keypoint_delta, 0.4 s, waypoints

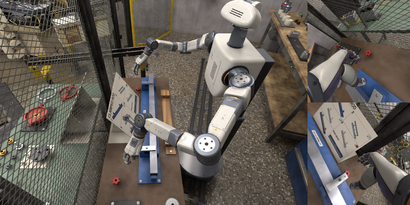R -87 795 1100, 0 100 1, -85 1 -53, 80, tips 15 1 125, 23 94 126, 6 97 125, -10 40 66, -21 39 59. L -107 849 429, 1 100 0, 51 -1 86, 59, tips 15 -10 124, 24 -83 126, 6 -84 125, -10 -41 66, -21 -39 59. Base. Camera 985, 0 72 69, 100 -1 0

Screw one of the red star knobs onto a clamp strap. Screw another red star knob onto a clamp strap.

R466537500458500512538498484t500509500i500491500m500489500r500500499l500500500 L444501447518500477478500525t500500500i500501500m500500500r500500500l500500499 B500500500
